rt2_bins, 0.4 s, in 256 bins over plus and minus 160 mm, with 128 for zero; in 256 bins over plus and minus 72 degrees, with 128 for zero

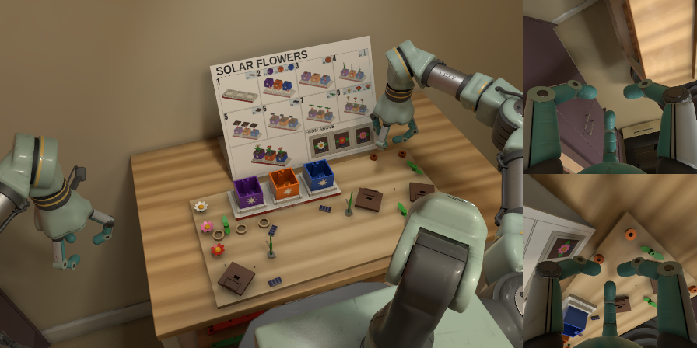R 597 -354 72, 0 -1 -100, -99 -16 0, 26, tips 0 -23 131, 17 10 130, -17 10 130. L 448 386 147, 0 0 -100, 13 -99 0, 42, tips 0 29 132, 25 -14 132, -25 -14 132. Base. Camera -115 177 847, 66 -18 -73, -29 -96 -3

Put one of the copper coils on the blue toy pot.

0 133 99 116 129 128 160 200 128 127 130 130 129 130 126 129 130 128 128 128 128 128 128 179 128 128 128 128 128 128 128 128 128 128 128 128
